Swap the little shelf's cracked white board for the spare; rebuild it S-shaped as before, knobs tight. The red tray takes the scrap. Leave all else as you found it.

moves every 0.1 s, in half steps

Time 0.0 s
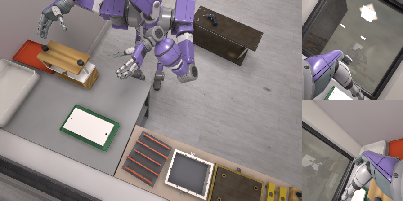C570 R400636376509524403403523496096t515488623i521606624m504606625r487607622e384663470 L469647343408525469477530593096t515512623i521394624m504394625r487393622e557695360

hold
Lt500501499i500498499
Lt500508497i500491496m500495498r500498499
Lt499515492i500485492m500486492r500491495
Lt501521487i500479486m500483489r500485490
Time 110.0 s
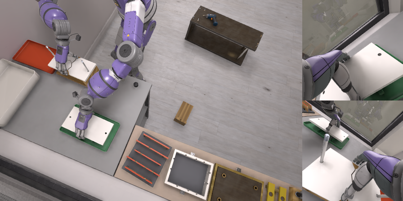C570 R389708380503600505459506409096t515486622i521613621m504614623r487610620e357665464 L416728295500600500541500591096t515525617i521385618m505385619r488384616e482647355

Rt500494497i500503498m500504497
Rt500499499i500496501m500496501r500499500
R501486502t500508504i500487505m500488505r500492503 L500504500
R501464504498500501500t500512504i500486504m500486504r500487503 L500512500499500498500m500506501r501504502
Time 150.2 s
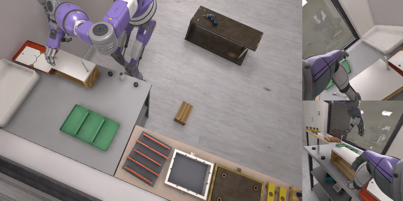C570 R377705429537590477500475403037t516522624i521573625m504575625r487578622e362664538 L389678381499600499548501588096t515537606i521370607m504369608r487369604e459626357

R608522468506492483500t500498500i500502500m500501500 L573482435500530500500
R605514461510494487500 L581500427500534500500
R605510455512496491500 L585504426499536503500e660500491
R601506450512500493500 L583504427499536503500e657500507
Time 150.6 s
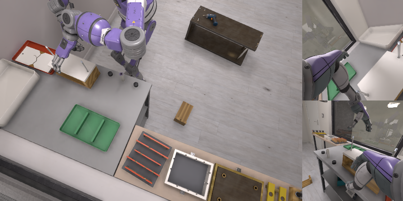C570 R399708421546588485502482402046t515516624i521577625m504577625r487578622e366678528 L405678366498600499568502573096t515537606i521370607m504369608r487369604e488626352

R602504449512500493500 L583504427498536501500e654502521
R602502447512500493500 L581504427498536501500
R604504446511500496500 L577510429500536500500
R604506446511500496500 L571514434500538500500
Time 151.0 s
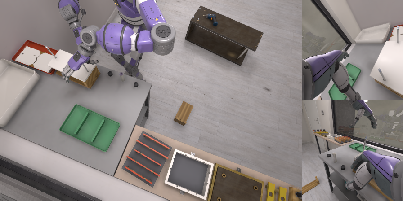C570 R420709410549587492501490400046t515516624i521577625m504577625r487578622e375692509 L421679351497600499584503554096t515537606i521370607m504369608r487369604e516627358

R599506446511500496500 L560512440499538503500
R590512439510500494500 L553512445499536503500
R586518428509500494500 L550512448498534501500
R570528417507500497500 L540510459498528501500
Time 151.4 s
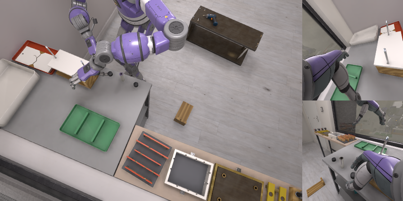C570 R439711397553585499501498400046t515516624i521577625m504577625r487578622e387699490 L432681340496600499595505531096t515537606i521370607m504369608r487369604e529628364

R555534410 L527506470498520501500
R540540405502500499500 L513504484498512501500
R528542407
R520536425 L500500500
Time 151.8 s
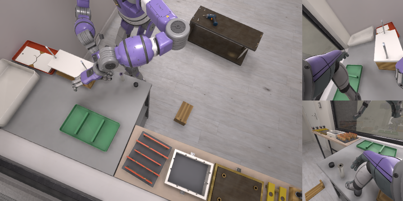C570 R446718380553585501501500400046t515516624i521577625m504577625r487578622e396699473 L434682337495600499597506524096t515537606i521370607m504369608r487369604e531628366

R511524446
R505514470
hold
hold
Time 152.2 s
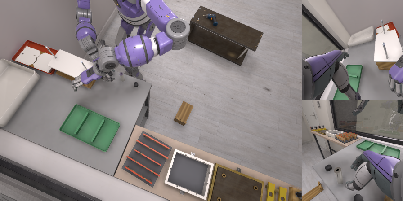C570 R448722373553585500501500400046t515516624i521577625m504577625r487578622e399697467 L434682337495600498597505524096t515537606i521370607m504369608r487369604e531628366

hold
hold
R515510500t500503500i500497500m500497500r500497500
R531520503i500498500m500499500r500496500e508504499
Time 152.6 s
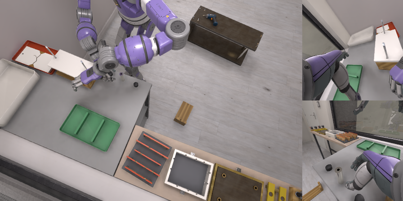C570 R450723373553585500501500400044t515517624i521576625m504576625r487577622e400697467 L434682337495600498597505524096t515537606i521370607m504369608r487369604e531628366

R543528505t500509499i500495500m500498500e502502495
R542528503t500501500i500499500e497498493
R542528503t500507499i500496499m500497499e498494490
R537524502t499500500i500498500m500498500r500497500e496494491
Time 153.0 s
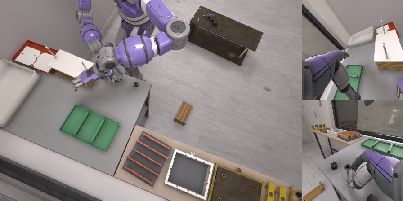C570 R459729374553585500501500400035t515523624i521572625m504574625r487574622e400697466 L434682337495600498597505524096t515537606i521370607m504369608r487369604e531628366

R524516501t500506500i500493500m500493500r500492500e492494490
R509508501t500509501i500490501m500489501r500487500e488494492
R500504500t500510500i500489500m500488500r500487500e485492495
Rt500510500i500492500m500488500r500494500e487494494
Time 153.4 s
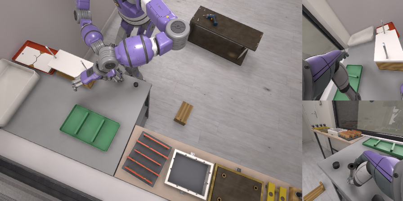C570 R461730374553585500501499400019t515529625i521564626m504564626r487561622e398696464 L434682338495600498597505524096t515537606i521370607m504369608r487369604e531628366

R498502501t500499500i500499500m500497500r500495500
Rt500507498i500495499m500499499
Rt501515495i500492497m500499498
Rt501520493i499489496m500497498
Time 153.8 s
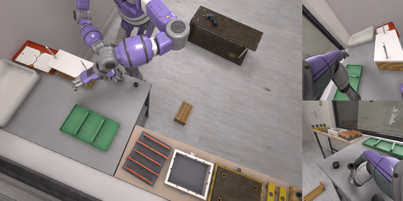C570 R460731374553585500501499400018t515530624i521563626m504563625r487558622e397696464 L434682338495600498597505524096t515537606i521370607m504369608r487369604e531628366

R500498500i499489496m500496498
R500480500t502517495i499487496m500494498r500498500
R500458500
R499430498
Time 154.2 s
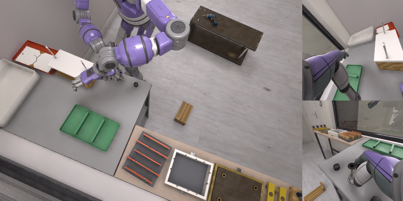C570 R460725374553585500501499400017t515531624i521563626m504562625r487556622e397695463 L434682337495600498597505524096t515537606i521370607m504369608r487369604e531628366

R499410498
R502396499e473470463
R500390500e458454452
R496390500e448440445
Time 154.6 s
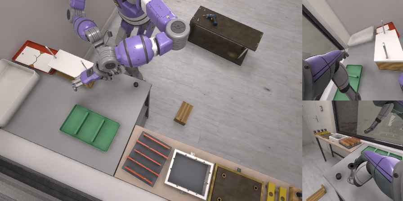C570 R460704374553585500501499400017t515531624i521563626m504562625r487556622e391690457 L434682337495600498597505524096t515537606i521370607m504369608r487369604e531628366

R491396499500500500500e447432448
R478396498500504500500e446430455
R461402498500506500500e453442469
R442416499502508499500e457458489
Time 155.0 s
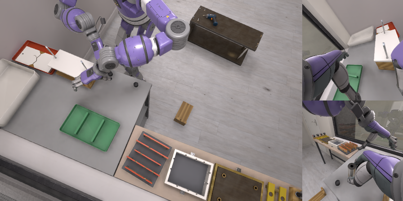C570 R455684374553585498498499400017t515531624i521563626m504562625r487556622e381677448 L434682337495600499597505524096t515537606i521370607m504369608r487369604e531628366

R426428499500510500500e456466502
R411442498500514500500e452472515
R402458498500516500500e449480524
R397466495500516500500
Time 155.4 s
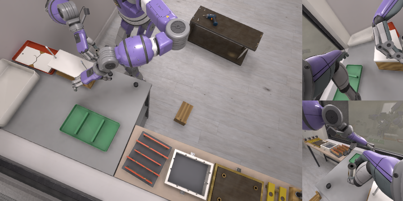C570 R436673373552585493488499401017t515531624i521563626m504562625r487556622e372671450 L434682337495600498597505524096t515537606i521370607m504369608r487369604e531628366

R398472497500516500500
R400474496500516500500
R407478498500514500500
R426490497500510500500
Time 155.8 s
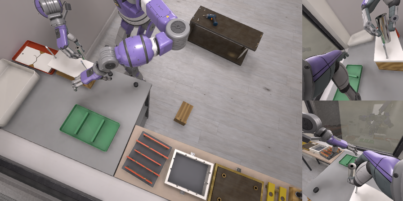C570 R419668373552585488478499402017t515531624i521563626m504562625r487556622e363668457 L434682338495600498597505524096t515537606i521370607m504369608r487369604e531628366

R454506499500506500500
R478518498500504500500
R494522500
R498516501
